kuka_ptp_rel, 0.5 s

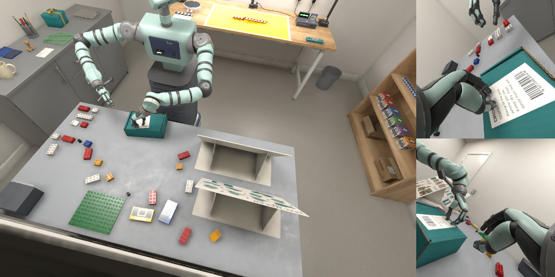R joints 41 77 -47 114 -30 2 115, 521 -182 947, 36 57 -74, 63 44 65, 24, tips 13 21 105, 18 57 105, 3 58 105. L joints 73 32 -56 80 90 -68 15, 572 -6 883, 0 0 -100, -50 87 0, 16, tips 12 -25 104, 18 -54 105, 3 -53 105. Torso joints 218. Base. Camera 1160 461 1741, -57 -7 -82, -22 97 7

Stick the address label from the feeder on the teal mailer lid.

R: PTP_REL {A1 -0.04, A2 0.12, A3 -0.02, A4 0.26, A5 0.05, A6 -0.21, A7 0.05}
R: GRIP(24.3)
L: PTP_REL {A1 -0.29, A2 11.71, A3 2.84, A4 13.17, A5 6.50, A6 -4.73, A7 4.37}
L: GRIP(15.7)
